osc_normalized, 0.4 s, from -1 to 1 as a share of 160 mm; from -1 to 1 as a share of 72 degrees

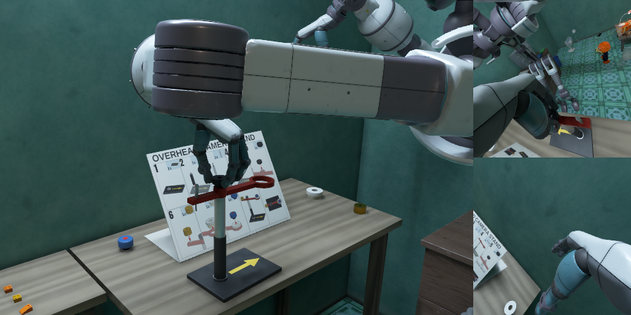R 592 -383 466, 0 0 -100, 100 0 0, 119, tips 21 -14 152, 34 130 154, 9 130 155. L 541 253 279, 0 -1 -100, 96 28 0, 24, tips 20 -33 153, 34 -75 155, 9 -81 155. Camera 33 1043 627, 48 -82 -31, -86 -51 1

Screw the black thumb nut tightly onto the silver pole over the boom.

[0.001, 0.003, 0.000, 0.000, 0.000, 0.000, -1.00, 0.000, 0.000, 0.000, 0.000, 0.000, 0.000, 0.000, 0.000, 0.000, 0.015, 0.011, 0.005, -0.004, 0.006, -0.500, 0.57, -0.010, 0.105, 0.025, 0.011, -0.067, 0.024, 0.001, -0.062, 0.020]
